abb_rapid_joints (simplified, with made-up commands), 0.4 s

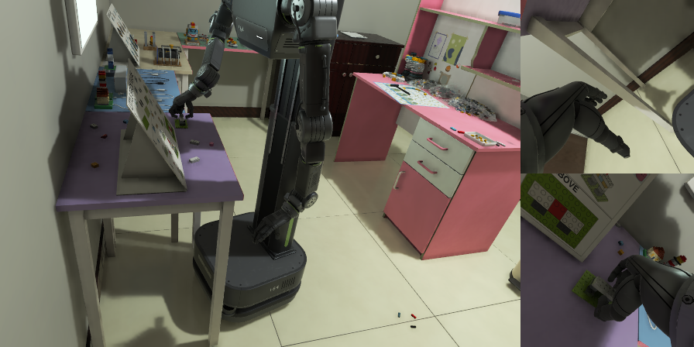R joints -30 58 -39 126 154 61 -86, 240 -268 784, 1 0 -100, 96 -30 1, 16, tips 14 19 91, 14 60 91, 5 37 62, -8 34 55, -18 33 50. L joints -3 18 -113 32 -61 -65 160, 115 246 540, 22 9 -97, -97 8 -21, 81, tips 13 10 103, 18 -89 104, 3 -90 105, -11 -90 102, -24 -88 86. Torso joints 815. Base. Camera 709 987 1361, -50 -70 -51, -85 51 13
T_ROB_R: MoveAbsJ [-30.1,57.5,-39.0,125.5,154.3,61.4,-85.8], v10, fine, tool0;
T_ROB_R: g_MoveTo 16.4;
T_ROB_R: Set_thumb [13.7,19.4,90.7];
T_ROB_R: Set_index [14.0,60.1,91.5];
T_ROB_R: Set_middle [5.1,36.6,62.4];
T_ROB_R: Set_ring [-8.4,33.7,55.0];
T_ROB_R: Set_little [-18.1,33.1,49.7];
T_ROB_L: MoveAbsJ [-2.6,18.3,-112.6,31.8,-61.3,-65.0,160.3], v10, fine, tool0;
T_ROB_L: g_MoveTo 80.6;
T_ROB_L: Set_thumb [12.7,10.4,103.3];
T_ROB_L: Set_index [17.7,-89.1,104.2];
T_ROB_L: Set_middle [3.3,-89.6,105.2];
T_ROB_L: Set_ring [-10.5,-90.1,102.1];
T_ROB_L: Set_little [-23.7,-87.9,85.7];
Set_torso [814.8];
Set_base [0.0,0.0,0.0];

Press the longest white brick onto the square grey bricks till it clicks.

T_ROB_R: MoveAbsJ [-30.0,57.4,-39.0,125.4,154.2,61.3,-85.8], v10, fine, tool0;
T_ROB_R: g_MoveTo 9.2;
T_ROB_R: Set_thumb [14.7,24.4,90.7];
T_ROB_R: Set_index [15.0,55.1,91.5];
T_ROB_R: Set_middle [5.1,36.6,62.5];
T_ROB_R: Set_ring [-8.5,33.9,54.8];
T_ROB_R: Set_little [-17.7,33.1,49.0];
T_ROB_L: MoveAbsJ [-2.6,18.3,-112.6,31.7,-61.3,-65.0,160.4], v10, fine, tool0;
Set_base [-0.2,0.1,0.0];
